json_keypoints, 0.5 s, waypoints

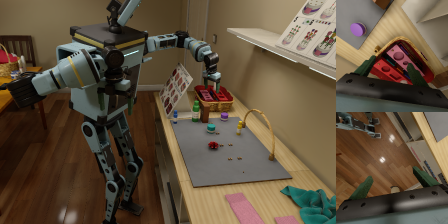R 297 -364 1140, 0 0 -100, 99 17 0, 110. L 450 447 989, 7 18 -98, -92 39 0, 86. Base. Camera 866 -1081 1576, -39 81 -44, 90 44 3
{"right": {"points": [297.0, -364.2, 1260.1, 233.0, -374.9, 1140.0, 361.2, -353.3, 1140.1]}, "left": {"points": [441.8, 426.1, 1106.7, 401.5, 468.1, 989.1, 499.3, 426.5, 988.8]}, "base": [0.0, 0.0, 0.000]}

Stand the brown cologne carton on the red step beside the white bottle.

{"right": {"points": [297.2, -364.2, 1260.0, 233.2, -374.8, 1140.0, 361.4, -353.2, 1140.1]}, "left": {"points": [467.2, 287.8, 1088.8, 435.5, 330.4, 968.7, 498.6, 244.8, 968.8]}, "base": [0.1, -0.1, 0.000]}
